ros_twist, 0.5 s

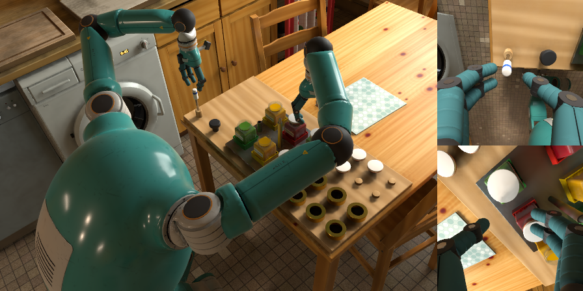R 606 -61 886, 0 0 -100, -84 55 0, 56, tips 0 -37 145, 12 36 147, -12 36 146. L 422 304 909, -1 1 -100, 0 -100 -1, 34, tips 0 26 145, 12 -25 147, -12 -25 147. Base. Camera -91 -668 1747, 35 60 -73, 79 -60 -11

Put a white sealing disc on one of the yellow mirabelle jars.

right_twist: {linear: {x: 0.066, y: -0.215, z: -0.032}, angular: {x: 0.00, y: 0.00, z: 0.02}}
right_gripper: {position: 0.057}
right_thumb: {thumb_x: 0.000, thumb_y: 0.000, thumb_z: 0.000}
right_index: {index_x: 0.000, index_y: 0.000, index_z: 0.000}
right_middle: {middle_x: 0.000, middle_y: 0.000, middle_z: 0.000}
left_twist: {linear: {x: 0.000, y: 0.000, z: 0.000}, angular: {x: 0.00, y: 0.00, z: 0.00}}
left_gripper: {position: 0.034}
left_thumb: {thumb_x: 0.000, thumb_y: 0.000, thumb_z: 0.000}
left_index: {index_x: 0.000, index_y: 0.000, index_z: 0.000}
left_middle: {middle_x: 0.000, middle_y: 0.000, middle_z: 0.000}
cmd_vel: {linear: {x: 0.000, y: 0.000}, angular: {z: 0.000}}
